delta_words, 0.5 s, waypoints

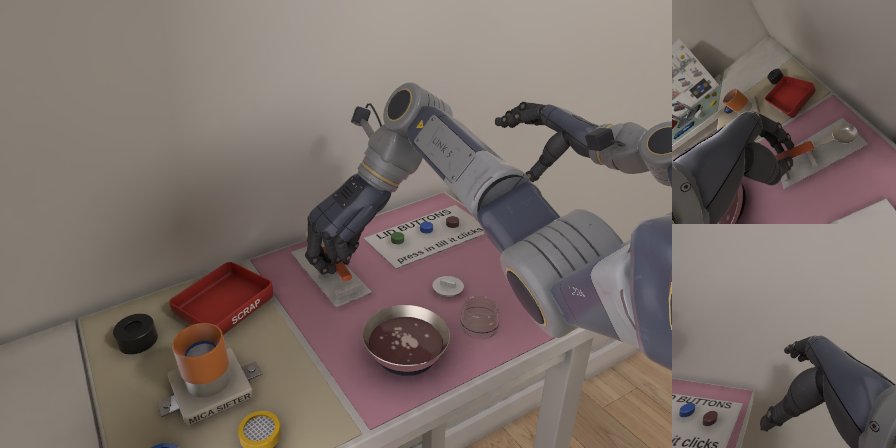R 261 422 855, -63 67 40, -15 -61 78, 96, tips 15 -12 123, 21 106 124, 4 106 125, -13 107 122, -28 104 102. L -34 487 677, -5 99 9, 89 0 45, 7, tips 14 -37 123, 26 -58 124, 5 -60 124, -10 -41 57, -22 -42 51. Base. Camera 1358, -4 53 85, 100 7 0

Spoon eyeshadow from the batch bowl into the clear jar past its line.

R right 0t500500500 L right 3 up 17 near 13 tipnear 2 cw 9 tipleft 5 close 7t504470486i495514494m500515493r500498499l500500500 B500500500
